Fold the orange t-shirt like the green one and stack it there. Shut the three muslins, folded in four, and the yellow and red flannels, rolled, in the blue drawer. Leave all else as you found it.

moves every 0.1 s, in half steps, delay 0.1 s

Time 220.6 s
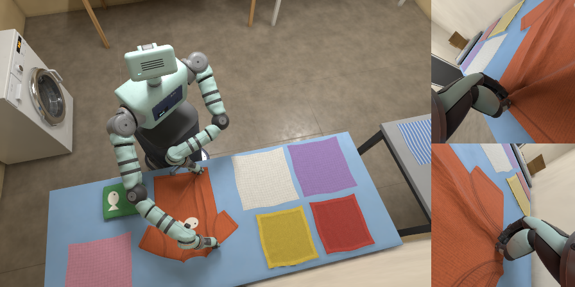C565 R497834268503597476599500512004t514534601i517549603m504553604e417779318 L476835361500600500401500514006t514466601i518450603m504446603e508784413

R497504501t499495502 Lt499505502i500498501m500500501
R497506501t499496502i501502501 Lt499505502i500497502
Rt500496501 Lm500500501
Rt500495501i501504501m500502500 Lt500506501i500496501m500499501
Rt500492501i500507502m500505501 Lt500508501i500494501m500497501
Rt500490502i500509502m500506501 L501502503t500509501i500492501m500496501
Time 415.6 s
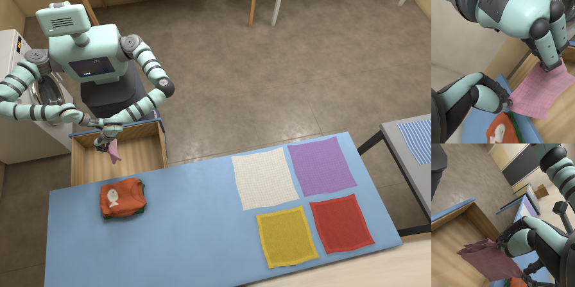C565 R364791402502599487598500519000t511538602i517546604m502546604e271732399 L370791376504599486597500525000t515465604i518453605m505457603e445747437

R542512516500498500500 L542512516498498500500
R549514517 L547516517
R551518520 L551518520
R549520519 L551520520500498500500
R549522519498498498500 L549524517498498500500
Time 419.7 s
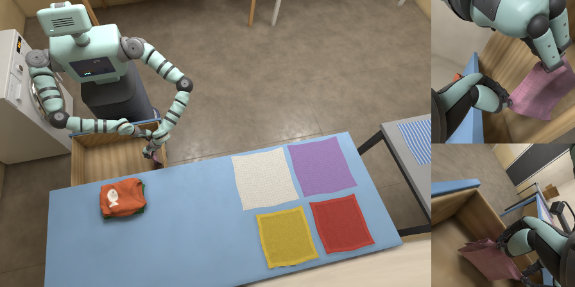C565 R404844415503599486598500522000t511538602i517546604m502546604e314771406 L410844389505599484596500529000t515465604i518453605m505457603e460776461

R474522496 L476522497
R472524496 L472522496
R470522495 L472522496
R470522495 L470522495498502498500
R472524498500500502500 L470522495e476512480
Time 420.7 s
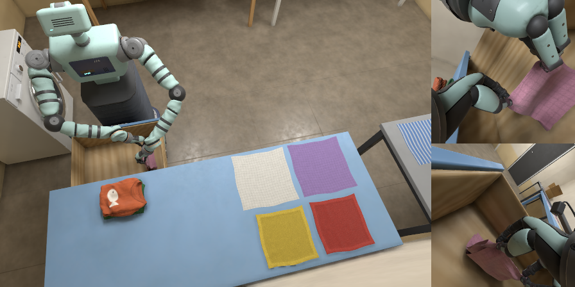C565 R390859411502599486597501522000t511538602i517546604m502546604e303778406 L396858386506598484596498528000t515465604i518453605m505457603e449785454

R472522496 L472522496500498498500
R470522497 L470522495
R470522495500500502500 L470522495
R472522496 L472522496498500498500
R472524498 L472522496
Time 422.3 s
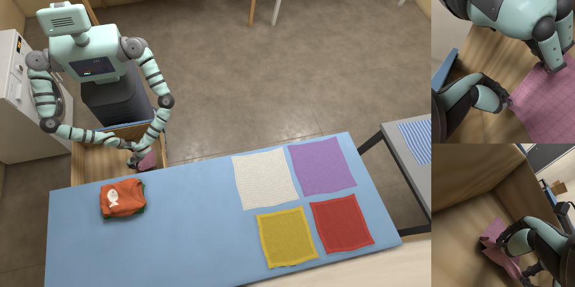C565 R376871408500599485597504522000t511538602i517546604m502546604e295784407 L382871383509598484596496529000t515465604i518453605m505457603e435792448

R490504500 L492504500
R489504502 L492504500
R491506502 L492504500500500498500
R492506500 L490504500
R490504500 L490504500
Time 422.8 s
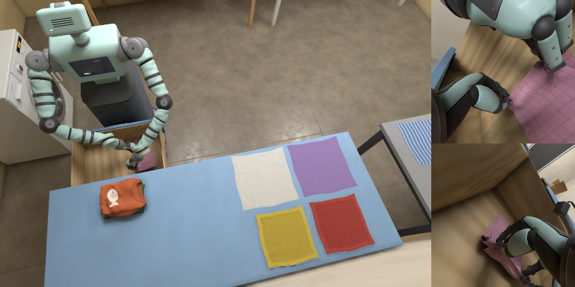C565 R374874408499599485598504522000t511538602i517546604m502546604e294785408 L380873382509598484596495529000t515465604i518453605m505457603e431794448

R490504500 L492504500
R492504500 L492504500
R492502500502500502500 L492504500
R490504500 L490504500
R489504502 L490504500
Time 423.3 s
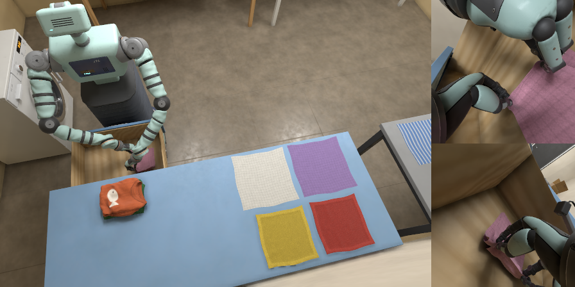C565 R372875407499599486597505522000t511538602i517546604m502546604e294785408 L378876381510598484596495528000t515465604i518453605m505457603e428795447

R489504502 L492504500500500498500
R491504502 L490502500
R491504502 L490502500
R492504500 L492504500
R494502501 L494502501
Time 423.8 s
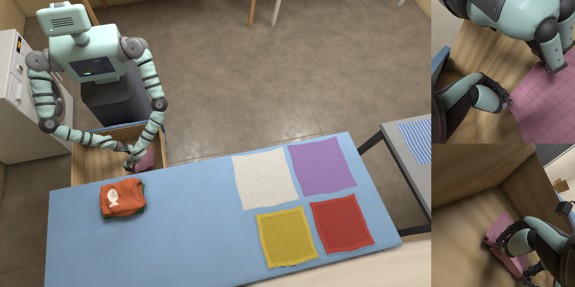C565 R369878407498599486597505522000t511538602i517546604m502546604e293785408 L375878381510598485596494528000t515465604i518453605m505457603e425796446

hold
hold
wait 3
L502496502
hold
hold
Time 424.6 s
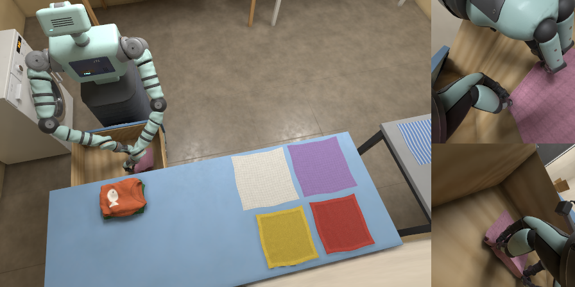C565 R369878406498599486597505522000t511538602i517546604m502546604e293785408 L375878381510598485596494528000t515465604i518453605m505457603e425796446

R499498504 L497498503
R495506503 L494506501
R491512502m502491495 L492512500
R492506500t505517491i500488494m502495497 L494508501t500480490i499514493m499502499
Rt503499499i500501499m501504499 Lt498498498i500501498m499493501
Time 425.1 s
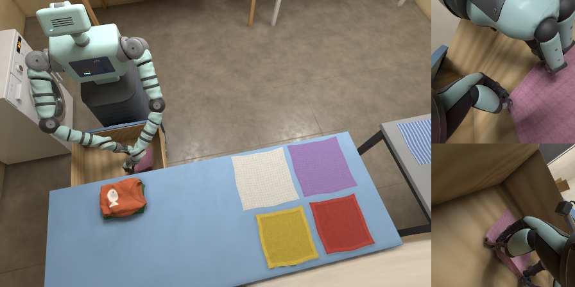C565 R368880406498599486597505522000t511538602i517546604m502546604e293786408 L374880380510598485596495528000t515465604i518453605m505457603e422797446

Rt502486502i500510501m501510501 Lt497512501i500491500m499487502
R499498504t502483502i499511501m501511501 Lt497515501i500490500m500486502
Rt501483502i500511501m501509501 Lt498516502i500490501m500488502
Rt500492501i500504501m501504500 Lt499508500i500496500m500496500
Rt500498500m500501500 Lt500502500
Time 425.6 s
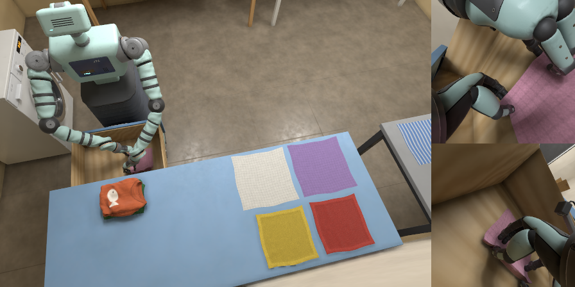C565 R368880406498599486597505522024t513521604i517558605m504557605e293786408 L374880380510598485596494528024t512479605i518442605m504442606e421797446

R499494504 L499494504
R495482503t500501500 L495482503
R491468502t500499500i500501499m500501500 L494466501t500501500i500499500m500499500
R492454500 L492454500
R494450501i500501500 L492450500e524470485
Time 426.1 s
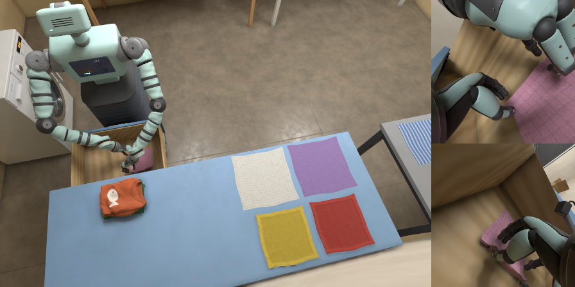C565 R367874406498599486597505522024t513521604i517558605m503558605e289783406 L373875380510598484596494528024t512479604i518442605m504442605e425794445

R495466503 L496466501
hold
L500494502
hold
R500494502t500498500i500502500m500502500 L500494502t500502500i500497500m500498500
R500478502 L500478502
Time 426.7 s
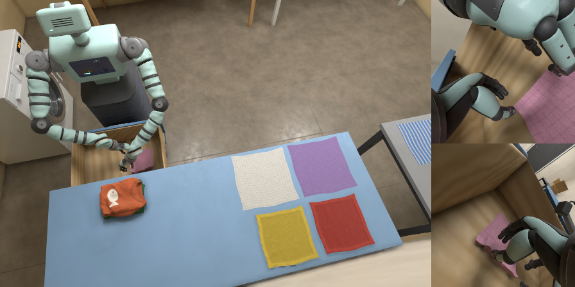C565 R366870406498599486597505522025t513520604i517558605m503558605e287781405 L372871380510598485596494528025t512480604i518442605m504441605e428791444

R500460502500502498500 L502458502502498502500
R498438502501504496500 L502436502501496504500
R496420499503506497500 L503420503501494506500
R492414498503508497500 L505412503501492506500
R490414498503510497500 L509412504503490505500
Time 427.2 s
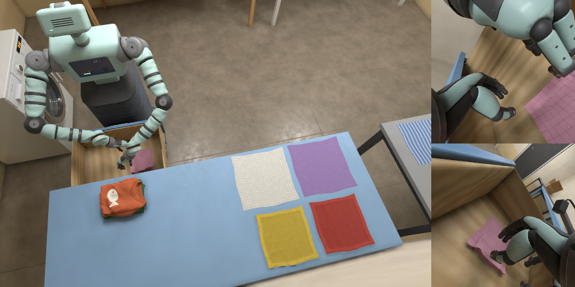C565 R366855405500599487598502518029t513519604i517560605m503560605e279773402 L373855380507599485595498532029t512481604i518439605m504440605e438782443

R487416495505516497500 L513414505503486505500
R482420490504522499500e467456491 L517420508505480505500
R476436486504526499500 L519436508505474505500
R474450486504530499500 L521450509503472503500
R472460486502532500500 L523460509504472501500
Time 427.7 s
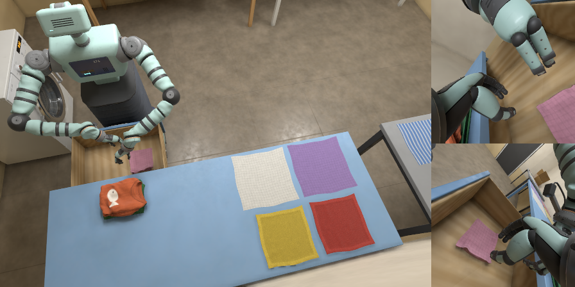C565 R361835402500600491600500499029t513519604i517560605m503560605e269764401 L377835381505599490587500549029t512481604i518439605m504440605e448772445

R471466485502532500500 L523466509504472501500
R471472485502532500500 L520470511502472502500
R471476485502532500500 L520474511502472502500
R472478486502532498500 L522478511502472502500
R472480486502532498500 L522480511504472501500
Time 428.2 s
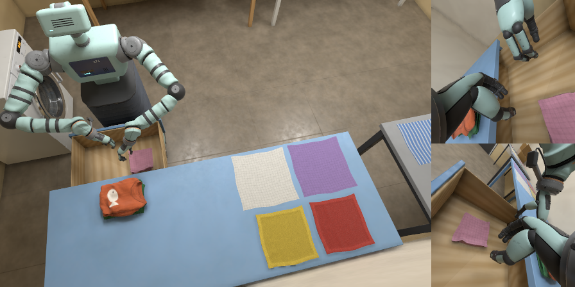C565 R353828398498600493595500468029t513519604i517560605m503560605e260763403 L383827384506600493571500571029t512481604i518439605m504440605e454769449

R472482486500532500500 L520482511504470501500
R473484484500532500500 L518484510502470502500
R473486482502532498500 L520486513502470502500
R475488482502532498500 L520488513502470502500
R477490483500532500500 L518490512502470502500
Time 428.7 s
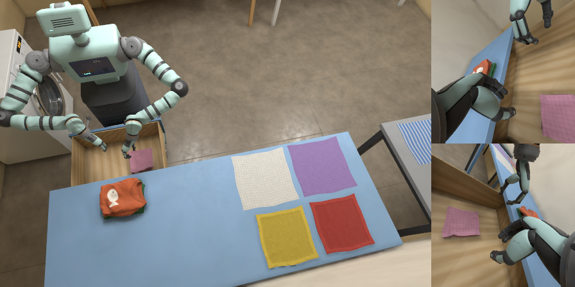C565 R346824393498600496581500441029t513519604i517560605m503560605e255763405 L389824387505600497548500588029t512481604i518439605m504440605e457768453

R477490483500532500500 L516490512502468502500
R478490481500532498500 L516490512502468502500
R480490481500532498500 L515490514500468502500e503496503
R480492481502532498500 L513490513500468502500e502498502
R482492481502530498500 L513492513502468502500
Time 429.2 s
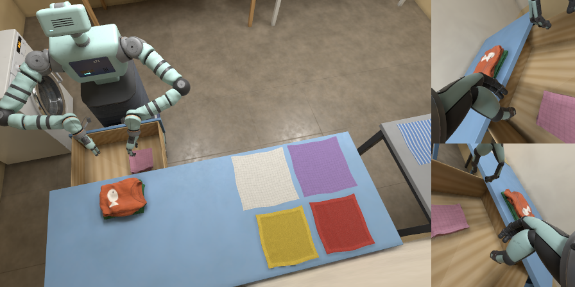C565 R340822387498600498559500419029t513519604i517560605m503560605e253763406 L394821390503600499519500598029t512481604i518439605m504440605e459768455

R482492480500530500500 L513494513502468502500
R482494480500532500500 L513494513500468502500
R484494480500530498500 L511494513500468502500
R486496482498528498500 L510496512500470502500
R489496487498524500500e507498495 L508496510500476500500
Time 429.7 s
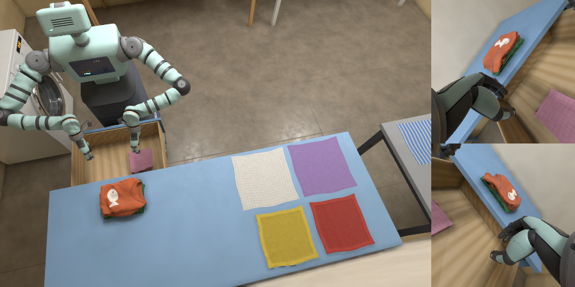C565 R335821381499600500533500406029t513519604i517560605m503560605e253764406 L397821393500600500489500599029t512481604i518439605m504440605e458770455

R492496490500518500500e510496494 L506496508500482500500
L503498505500490500500
R500496500500502500500
R500496502
hold
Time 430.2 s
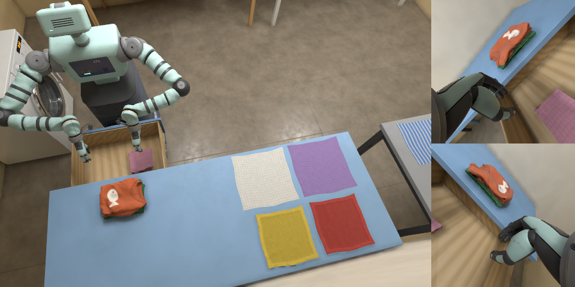C565 R334821379500600500522500402029t513519604i517560605m503560605e254763405 L399821394500600500478500597029t512481604i518439605m504440605e458770455

hold
B500506500
B500517500
B500529499
B500539499
B500548500
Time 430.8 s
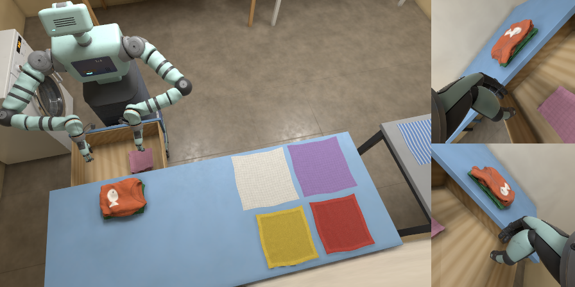C565 R341821381500600500522500402029t513519604i517560605m503560605e266763408 L406820395501600500478500598029t512481604i518439605m504440605e469770458

B500556500
B500561499
B500563499
B500564500
B499562500
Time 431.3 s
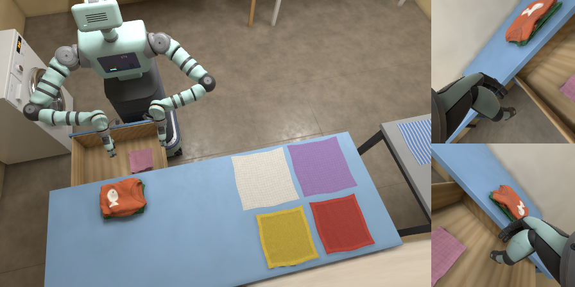C565 R373821389500600500522500402029t513519604i517560605m503560605e298763416 L438821403500600500478500598029t512481604i518439605m504440605e501770464

B499557499
B500551499
B500543500
B500533500
B500522500
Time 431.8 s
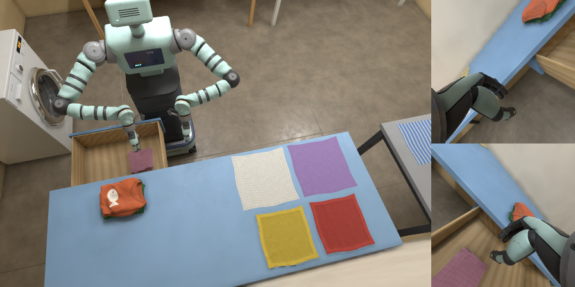C565 R401821395499600500522500402029t513519604i517560605m503560605e323763422 L467821409500600500478500598029t512481604i518439605m504440605e527770470

B500510500
B501507500
B504515500
B506528500
L514500503 B508540500
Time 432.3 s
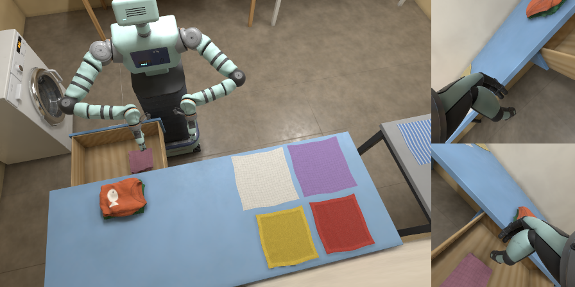C565 R407821396501600500522500402029t513519604i517560605m503560605e332763422 L472820410501600500478500598029t512481604i518439605m504440605e536770471

B510550500
B512557500
B513559499
B513559499
B512556500
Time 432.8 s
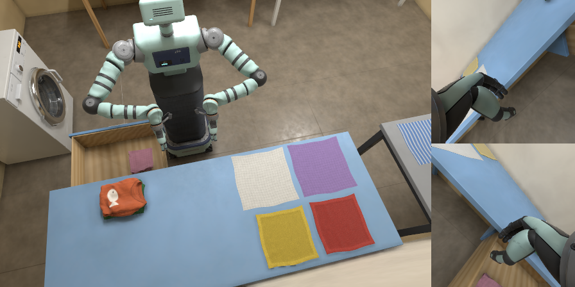C565 R439821396499600500522500402029t513519604i517560605m503560605e363763423 L505821410500600500478500598029t512481604i518439605m504440605e567770471

B510549500
B508541500
B506530500
B504517500
B503507500
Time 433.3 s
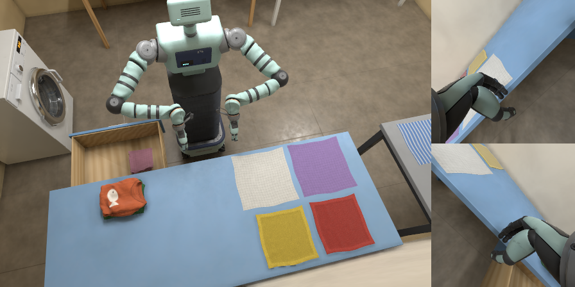C565 R463820397499600500522500402029t513519604i517560605m503560605e383763423 L528821411500600500478500598029t512481604i518439605m504440605e587770471

B506506500
B512512500
B520520500
B527528501
B533534501
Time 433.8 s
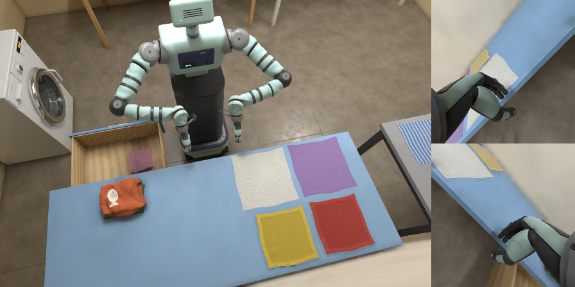C565 R470820392500600500522500402029t513519604i517560605m503560605e395763416 L535820406501600500478500598029t512481604i518439605m504440605e598770465

B538539500
B542542500
B544545501
B546547501
B546547501
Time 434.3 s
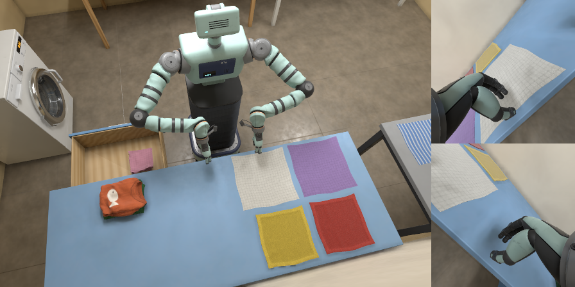C565 R498821374500600500522500402029t513519604i517560605m503560605e422763399 L563820389501600500478500598029t512481604i518439605m504440605e626770447

B545546501
B542543500
B538539500
B534534501
B528529501
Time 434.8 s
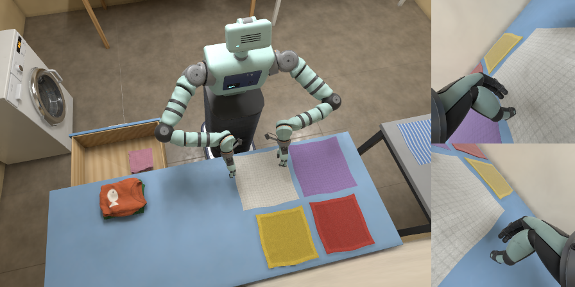C565 R527821357499600500522500402029t513519604i517560605m503560605e450763382 L592821371500600500478500598029t512481604i518439605m504440605e653770431

B521522500
B514515500
B507507500
hold
hold
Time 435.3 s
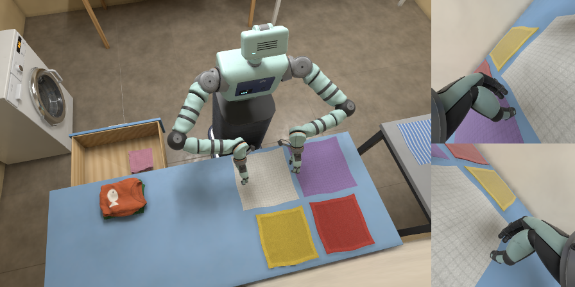C565 R538821350499600500522500402029t513519604i517560605m503560605e458763377 L603821365500600500478500598029t512481604i518439605m504440605e662770426

hold
hold
hold
hold
hold
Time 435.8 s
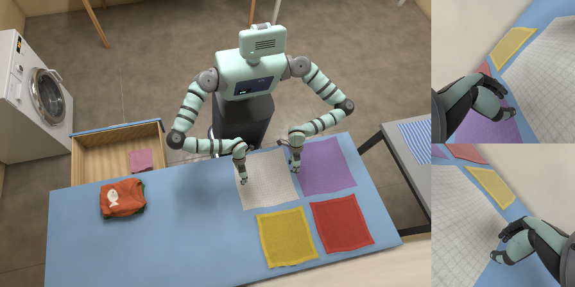C565 R537821350500600500522500402029t513519604i517560605m503560605e458763377 L602821365500600500478500598029t512481604i518439605m504440605e662770426

hold
R494504499 L496504499
R492514492 L495514495
R489526487 L494526490
R487534487 L492534488
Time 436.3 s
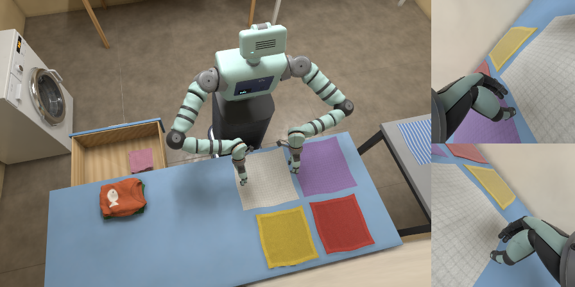C565 R536823349500600500522500403029t513519604i517560605m503560605e457765378 L602823364500600500478500597029t512481604i518439605m504440605e660773425

R492538492 L494538492
R495538497 L495538497
R498530502 L498532500
R500522502 L500522502
R500510502 L499510504
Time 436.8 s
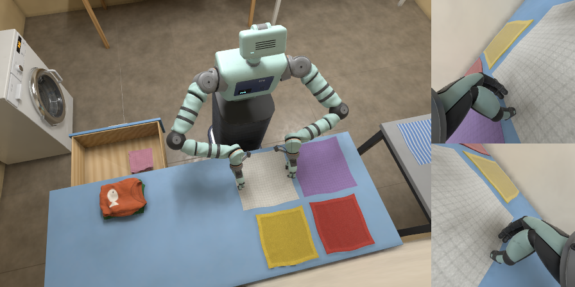C565 R534833347500600500522500403029t513519604i517560605m503560605e457770379 L600833362500600500478500598029t512481604i518439605m504440605e657779426

L502500502
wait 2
L500498502
R500500502i500501500 L500500502
R500502502 L500502502
R500504502
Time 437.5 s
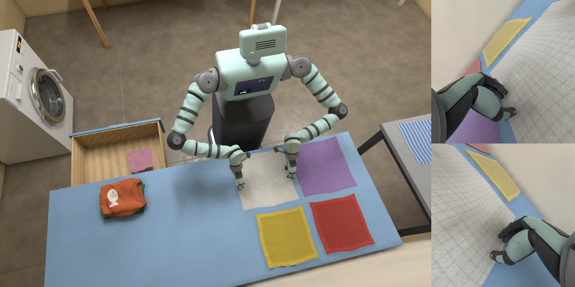C565 R534834347500600500522500403029t513519604i517560605m503560605e457771379 L600834362500600500478500598029t512481604i518439605m504440605e657779426

Ri501501500 L500504502t501501500
Li500500501
Rt500499501 Lt501501501
L500502500
Rt500501500i500498500m500498500 Lt500499500i500503500m500502500
Rt501506499i499496500 Lt501493499i500505499
Rt502519495i499488497m500494498 Lt502481495i500513497m500506499
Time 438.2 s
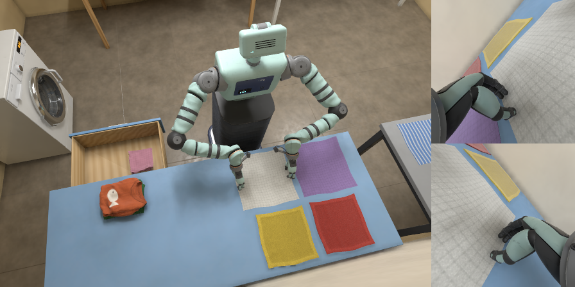C565 R534834347500600500522500402028t512519604i518560605m504560605e457771379 L600834362500600500478500598029t512482605i518440606m504440605e657779426

Rt503529489i499481494m500490497 L500502502t503472490i499518494m500509497
Rt503527489i499481494m500490497 Lt503474490i499517494m500509497
Ri500487495m500492498 Li499512496m500507498
Rt498482507i501509504m500505504 L499498504t500496499i500505499m500503500
R500496502t499481507i501511504m500507504 L500496502t500498500i500505499m500503500
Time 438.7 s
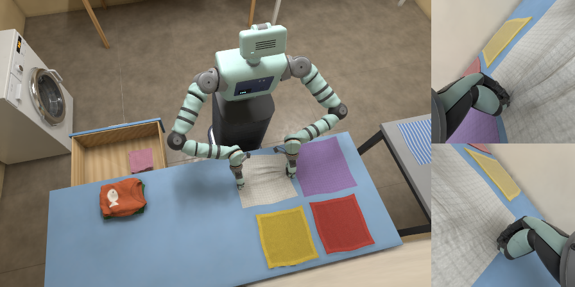C565 R534835347500600500522500402000t514542598i518547602m504548602e457771379 L600835362500600500478500598000t515459598i517454602m504449603e657779426

Ri500512504m500507503 Lt500497500m500503500
Ri500511502m500505501 Lt500496499i500507498m500503500
Rt500495501m500504501 Lt500495499i500508498m500503500
Lt500494498m500504499
Rt500496501i500507502 Lt500497499i500507498m500503499
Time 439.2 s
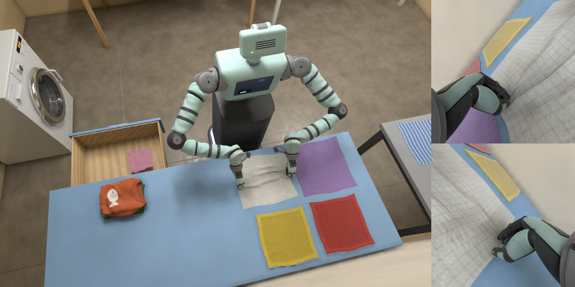C565 R534834347500600500522500403018t513525604i518556605m504556605e457771379 L600835362500600500478500598000t514461600i517454604m503452604e657779426

Ri500506501 Lt500500501i500504499m500502500
Rt500496501 Lt499503502i500502500m500500501
Rt500497500 Lt499504502i500501500
Lt499504502
Rt500497500i500504500
L500500502t500503501i500499500
Ri501503501m499500501
R500500502t500503500i500497500m500495500 L500496502t501495498i500503499m500502499
R500492502t500504500i500495500 L500490502t502485494i499510496m500505498
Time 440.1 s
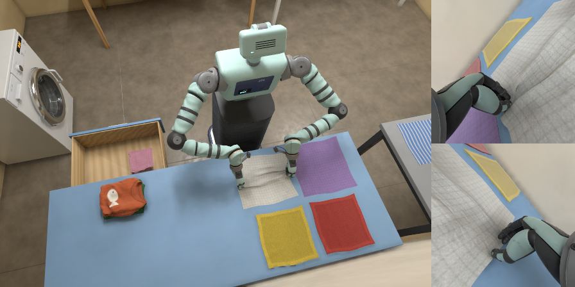C565 R534834347500600500522500403022t513522604i518558606m503556606e457771379 L600834362500600500478500598000t513466603i518454604m503453604e657779426

R500482502i500494500m500494500 L500480502t503475487i499517492m501509496
R500470502t500504500i500494500m500494500 L500468502t504476486i499517491
R499462504t500504500i500494500m500495500 L499460504498500500500t500507503i501497502m500497503
R499454506498500500500i500494499m500494499 L499454506t501504504i501501502m499501503
R499466504t500504500i500494500m500494500 L499466504i501502501
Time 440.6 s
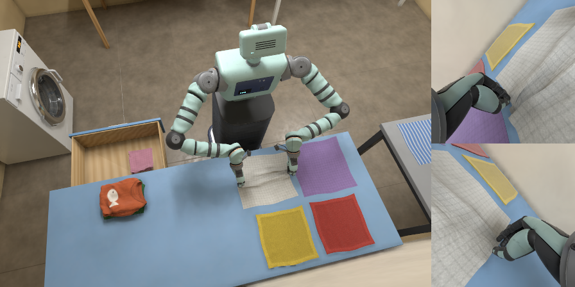C565 R534826348500600499522499402007t513528604i518549605m504547605e456766379 L600826362500600499478501598000t512463603i518454606m504455605e659775425

Rt500504500i500494500m500495500 L500486502t501498499i500504498m500501499
R500496500t500504500i500495500 Lt503482492i499514494m501507496
Rt500504500i500496499 Lt504473486i498519491m501510494
Ri500498500m500501500 Lt503481492i498514494m500507497
Rt500495500i500511501m500509500 Lt502489495i498509496m500502499
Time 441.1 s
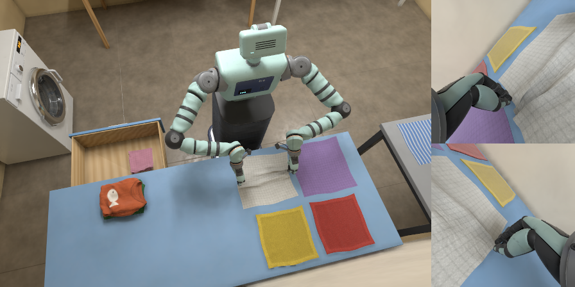C565 R534825347500600499522499402000t513533605i518543606m504542605e456766379 L600825362500600499478501597000t512459603i519459605m504458604e659774425

Rt500489500i500513501m500515500 Lt501509501i500492501m499490501
Rt500485500i500516499m500517500 Lt500526502i500475502m499474503
Lt500531501i500472501m499472501
Rm500506500 Lt500527501i500478500
Lt500515499m500491498
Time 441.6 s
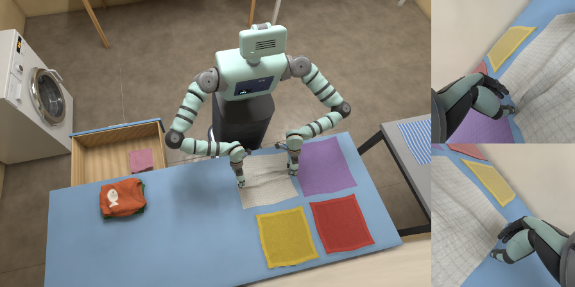C565 R534825347500600499522499402028t513519605i518560605m503560605e456766379 L600825362500600499478501598041t512486605i519433607m503431606e659775425

Li499496499
hold
Lt501500500i499500499
hold
R501500504 L498502500
R505504505 L495510495
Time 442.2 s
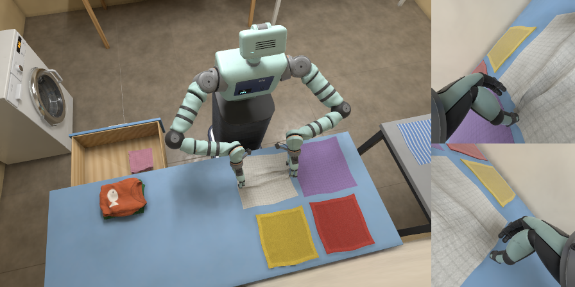C565 R534825348500600499522499402030t513518605i518561605m503561605e456766379 L600825362500600499478501597050t513492604i518430605m503429605e659775425

R507508506502500500500 L495516495
R505508505 L495518497
R503508505 L496520499
R503508505 L498520502
R503508505 L500520502
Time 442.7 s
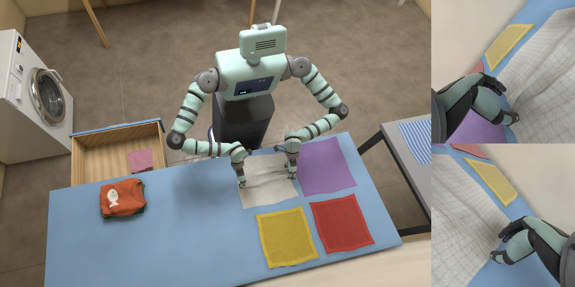C565 R535828348500600500522500402030t513518605i518561605m503561605e457768378 L599830361501600500478500597050t513492604i518430605m503429605e657778425

R501508504 L500520502
R501506504 L500514502
hold
hold
L500498502502500500500m501500500
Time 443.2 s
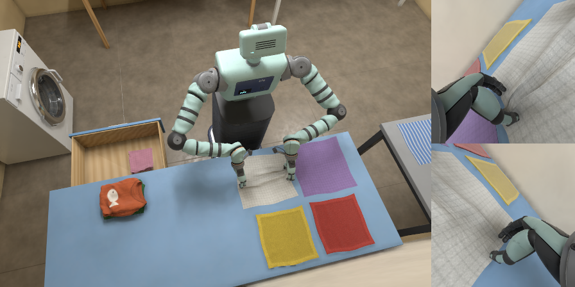C565 R536830349500600500522500402030t513518605i518561605m503561605e458769379 L599834361500600499478501598050t513492604i518430605m503429605e656780425

Lm501501500
hold
L500500502
hold
Lm500500501
hold
Lt500505500i500494500m500495501
Lm500494500
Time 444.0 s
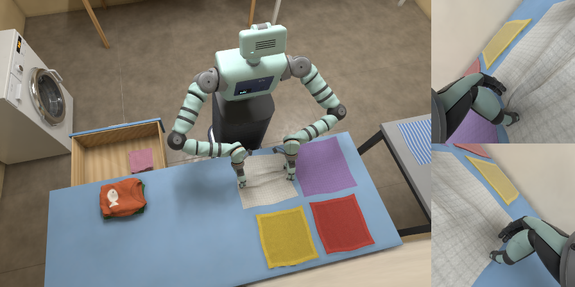C565 R536830349500600500522500402030t513518605i518561605m503561605e458769379 L599834361500600500478500598051t513492604i518429605m504429605e656780425

Lm500493500
Li500499500m500493500
hold
Lt500500501i500501500m500497501
Lt500505500i500496500m500493500
Lt500505500i500495500m500492500
